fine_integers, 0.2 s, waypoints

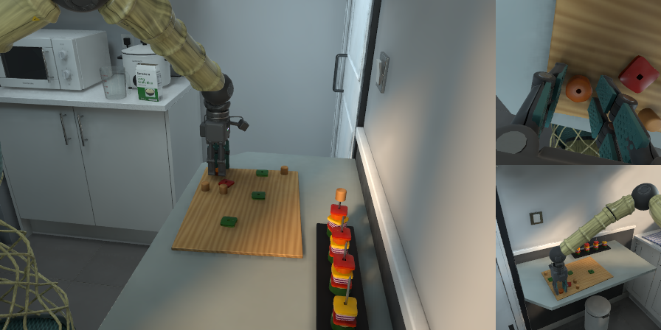R 780 -51 33, 0 0 -100, -37 -93 0, 39. Camera 637 -1072 525, 20 88 -43, 98 -22 1
78023,-5067,3281,-30833,5875,77,3855

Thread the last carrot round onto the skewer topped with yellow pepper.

77998,-5120,3008,-30784,5845,-12,2552
